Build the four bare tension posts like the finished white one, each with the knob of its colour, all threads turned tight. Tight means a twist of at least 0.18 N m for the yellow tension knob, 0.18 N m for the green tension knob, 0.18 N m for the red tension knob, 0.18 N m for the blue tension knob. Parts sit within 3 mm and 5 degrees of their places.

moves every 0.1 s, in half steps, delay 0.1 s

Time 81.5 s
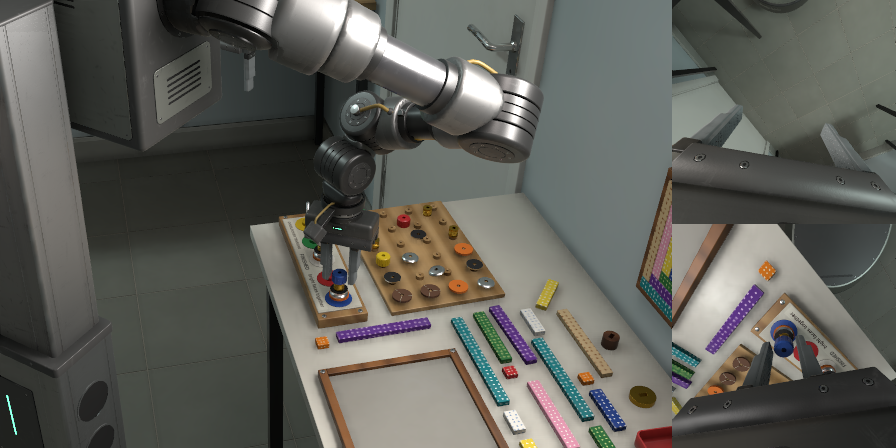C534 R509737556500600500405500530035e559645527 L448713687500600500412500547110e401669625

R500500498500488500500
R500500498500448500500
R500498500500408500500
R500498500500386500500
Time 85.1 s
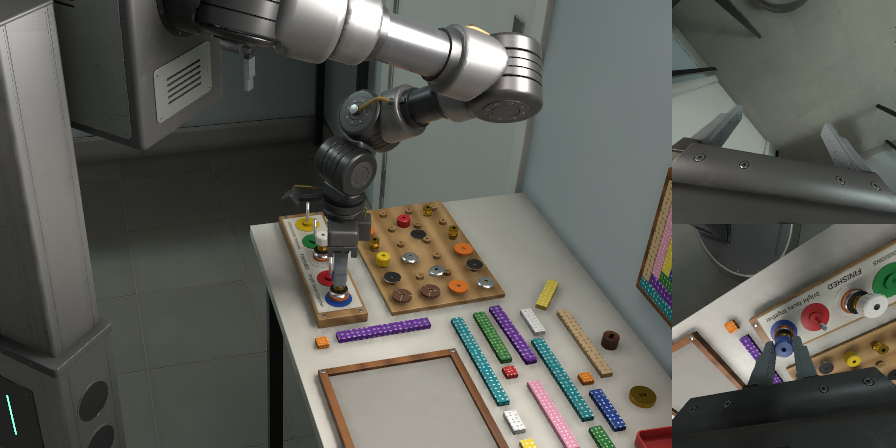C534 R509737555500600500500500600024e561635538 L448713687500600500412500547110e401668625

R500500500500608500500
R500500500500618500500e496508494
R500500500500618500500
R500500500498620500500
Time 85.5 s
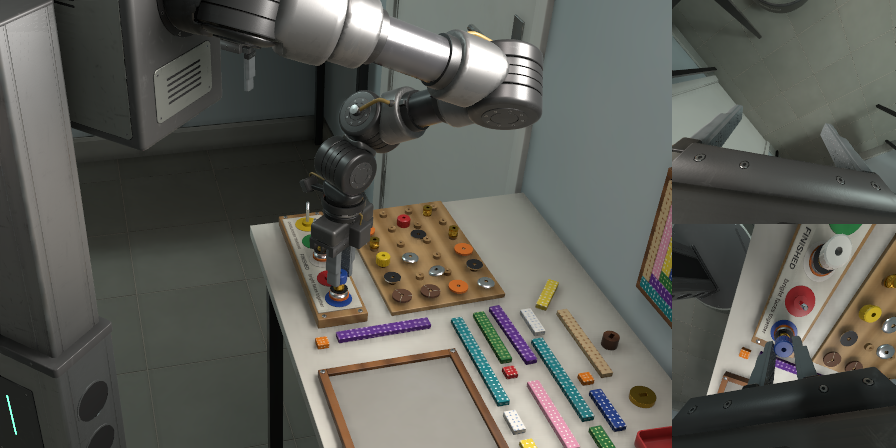C534 R509737555500600500566500575024e561637536 L448713687500600500412500547110e401668625

R500500500498622500500
R500500500500620500500e498506494
R500500500500620500500
R500500500500620500500
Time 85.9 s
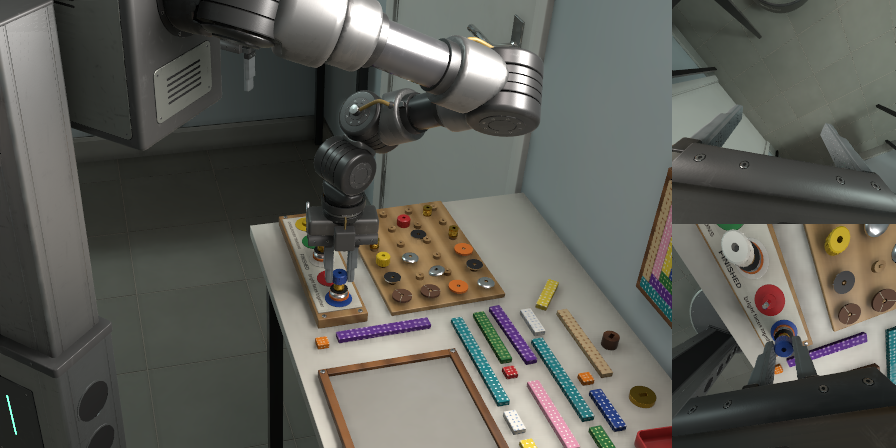C534 R509737555500600500600500501024e561638534 L448713687500600500412500547110e401668625

R500500500500620500500
R500500500500622500500
R500500500500620500500e498506494
R502500500500620500500
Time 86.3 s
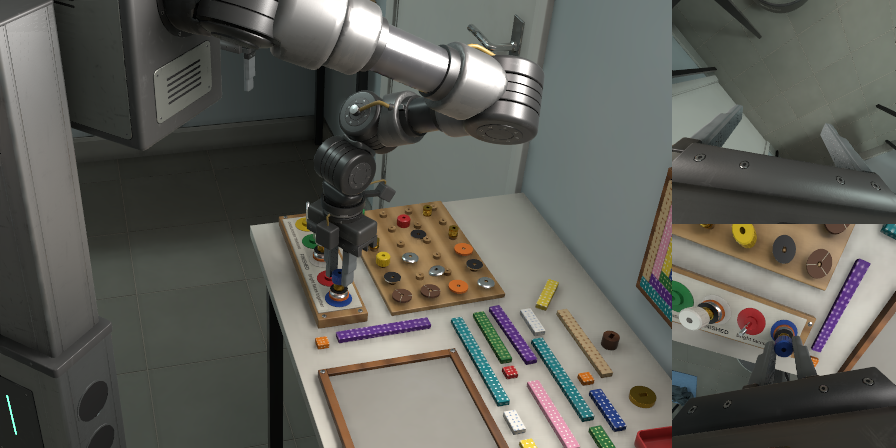C534 R509737555500600500567500426024e560640532 L448713687500600500412500547110e401668625

R502500500500620500500
R502500500500620500500
R502500500500620500500e498506494
R502500500500620500500
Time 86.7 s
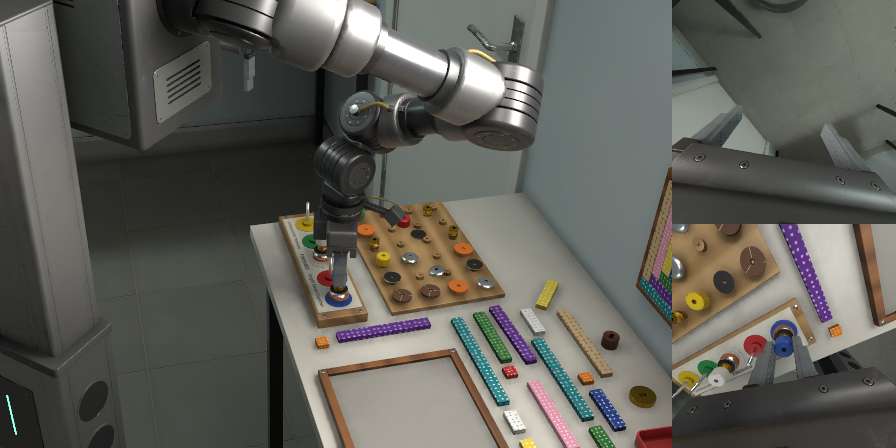C534 R509737555500600500490500400024e560642530 L448713687500600500412500547110e401668625

R502500500500620500500
R502500500500622500500
R502500500500620500500e498504494
R502500500500622500500
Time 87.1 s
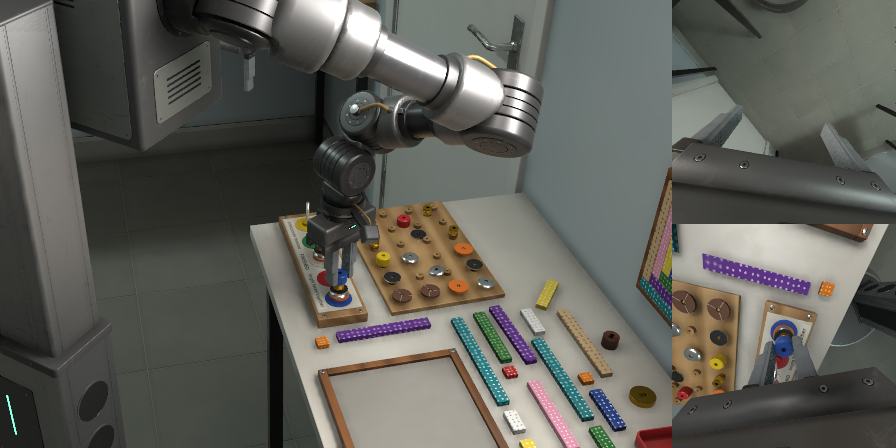C534 R509737556500600500419500441024e559644529 L448713687500600500412500547110e401669625

R500500500500620500500
R500500500500620500500
R500500500500590500500
R500500500500546500500
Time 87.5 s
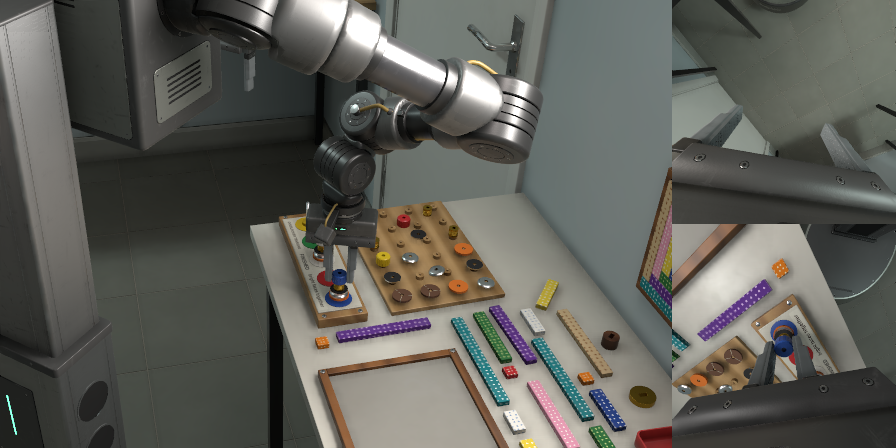C534 R509737556500600500402500518024e559645527 L448713687500600500412500547110e401668625

hold
hold
R500500500500500500510
R500500500500500500509
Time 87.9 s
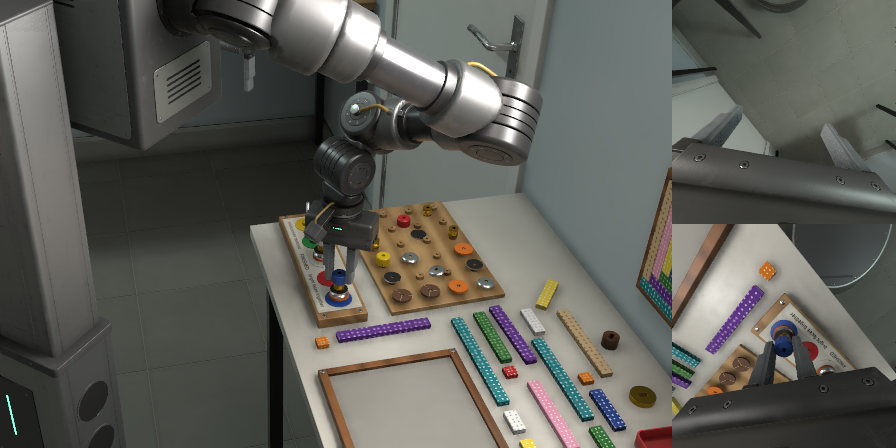C534 R509737556500600500404500530024e559645526 L448713687500600500412500547110e401668625

hold
hold
hold
R500500498500470500500e504492504
R500500500500426500500
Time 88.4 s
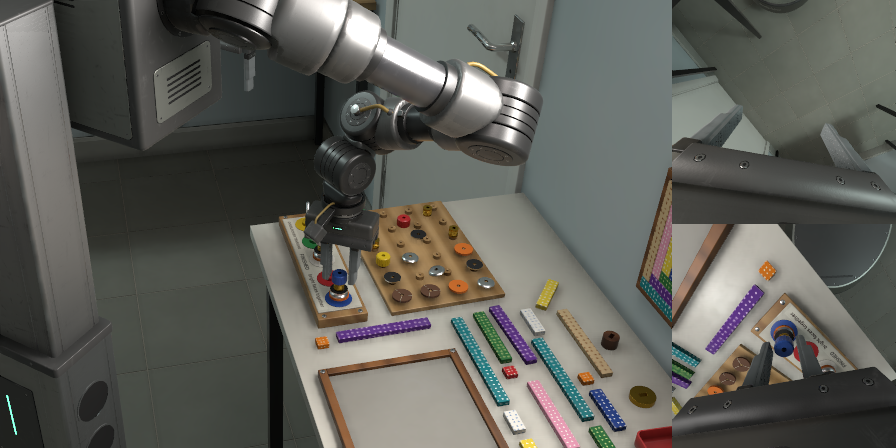C534 R509737556500600500405500530033e559645526 L448713687500600500412500547110e401668625

R500500500500394500500
R500500500500382500500
R500500500500380500500
R500500500500380500500e503490512
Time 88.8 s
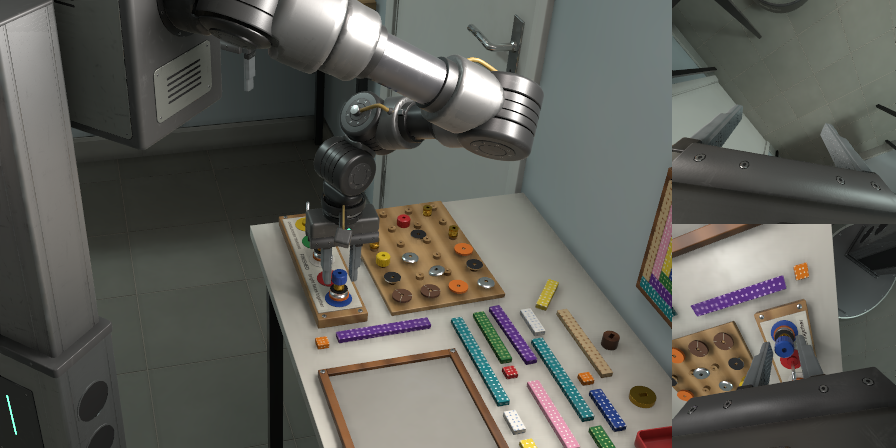C534 R509737555500600500405500467033e559644528 L448713687500600500412500547110e401668625

R498500500500378500500
R500498500500378500500
R500500500500380500500
R500500500500382500500e504490510
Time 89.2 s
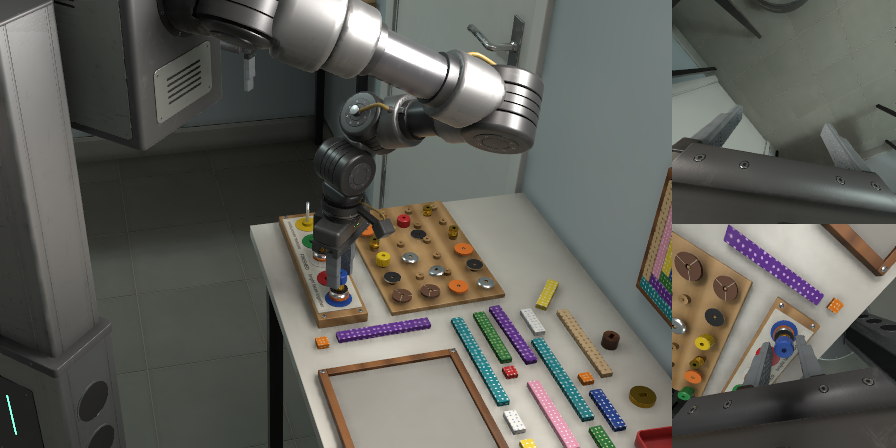C534 R509737555500600500462500408033e560643530 L448713687500600500412500547110e401668625

R500500500500382500500
R500498500500380500500
R498500500500378500500
R498500500500380500500e501490512
